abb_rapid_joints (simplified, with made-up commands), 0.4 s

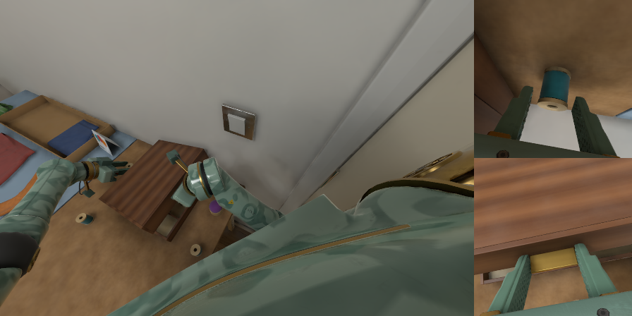R joints 8 -4 -40 124 139 114 -37, 375 24 154, 47 34 -81, 61 -79 3, 50. L joints 56 19 -42 27 108 -66 -63, 637 225 40, 34 -59 -73, 86 50 0, 46. Torso joints 393. Base. Camera 112 -32 619, 51 -25 -82, -45 -89 0
T_ROB_R: MoveAbsJ [8.2,-3.7,-40.3,123.7,138.8,114.4,-36.9], v10, fine, tool0;
T_ROB_R: g_MoveTo 49.7;
T_ROB_L: MoveAbsJ [56.3,18.9,-41.7,27.0,108.0,-65.7,-63.0], v10, fine, tool0;
T_ROB_L: g_MoveTo 45.6;
Set_torso [393.2];
Set_base [0.0,0.0,0.0];

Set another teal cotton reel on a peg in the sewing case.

T_ROB_R: MoveAbsJ [8.2,-3.7,-40.4,123.8,138.5,114.6,-36.9], v10, fine, tool0;
T_ROB_R: g_MoveTo 43.8;
T_ROB_L: MoveAbsJ [56.2,19.0,-41.8,27.4,108.0,-65.7,-62.7], v10, fine, tool0;
T_ROB_L: g_MoveTo 39.6;
